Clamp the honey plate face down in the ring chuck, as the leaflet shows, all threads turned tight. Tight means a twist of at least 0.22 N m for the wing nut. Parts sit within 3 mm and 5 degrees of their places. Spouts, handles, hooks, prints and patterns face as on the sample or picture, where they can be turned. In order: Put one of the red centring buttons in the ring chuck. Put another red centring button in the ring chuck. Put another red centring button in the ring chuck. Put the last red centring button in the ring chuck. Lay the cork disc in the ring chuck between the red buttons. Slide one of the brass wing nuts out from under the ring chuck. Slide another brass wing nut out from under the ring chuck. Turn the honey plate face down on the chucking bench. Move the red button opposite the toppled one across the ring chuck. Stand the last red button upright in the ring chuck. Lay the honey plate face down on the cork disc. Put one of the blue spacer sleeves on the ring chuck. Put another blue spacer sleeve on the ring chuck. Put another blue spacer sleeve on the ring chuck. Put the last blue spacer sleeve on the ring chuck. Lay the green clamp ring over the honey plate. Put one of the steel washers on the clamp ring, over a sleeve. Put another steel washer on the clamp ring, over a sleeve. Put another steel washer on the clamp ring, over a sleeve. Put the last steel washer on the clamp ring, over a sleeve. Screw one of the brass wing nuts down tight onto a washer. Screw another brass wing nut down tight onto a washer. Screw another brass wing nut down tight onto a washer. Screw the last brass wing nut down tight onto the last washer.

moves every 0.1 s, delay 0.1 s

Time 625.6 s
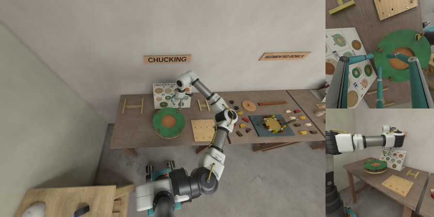C558 R532700385500600500427500432045t500471699i525514699m475515700e597650328 E490558

done
